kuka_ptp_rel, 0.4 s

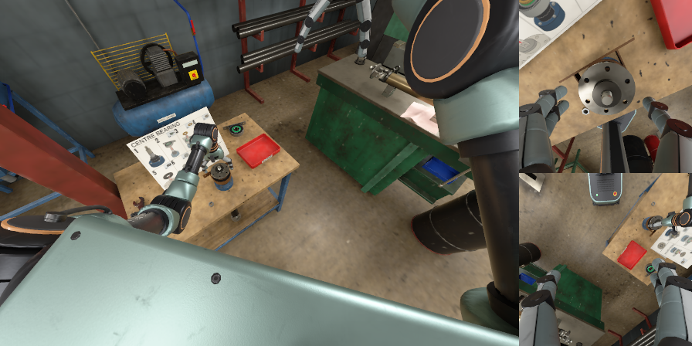R joints 112 -19 5 8 -116 -69, 623 -28 674, 0 0 -100, 0 100 0, 126, tips 0 -75 146, 12 74 147, -12 74 147. L joints 23 12 74 11 -97 105, 539 330 157, 0 0 -100, 32 -95 0, 108, tips 0 63 146, 12 -62 147, -12 -61 147. Torso joints 929. Base. Camera 123 19 857, 52 13 -84, 24 -97 0

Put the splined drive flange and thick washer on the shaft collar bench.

L: PTP_REL {A1 0.82, A2 -0.67, A3 -4.50, A4 -0.73, A5 3.78, A6 0.62}
L: GRIP(107.6)
